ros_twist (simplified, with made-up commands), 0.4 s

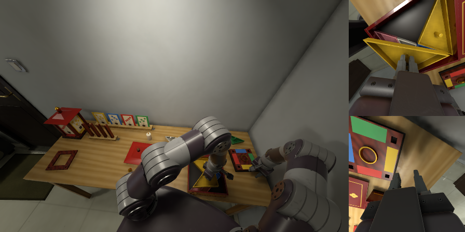R 479 -328 87, 0 0 -100, -61 -79 0, 37. L 329 -58 125, 0 0 -100, 94 -34 0, 11. Base. Camera 18 29 894, 65 27 -71, 38 -92 0

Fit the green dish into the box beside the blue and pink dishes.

right_twist: {linear: {x: 0.000, y: 0.000, z: 0.000}, angular: {x: 0.00, y: 0.00, z: 0.00}}
right_gripper: {position: 0.037}
left_twist: {linear: {x: 0.000, y: 0.000, z: 0.000}, angular: {x: 0.00, y: 0.00, z: 0.00}}
left_gripper: {position: 0.000}
cmd_vel: {linear: {x: 0.023, y: -0.124}, angular: {z: 0.574}}
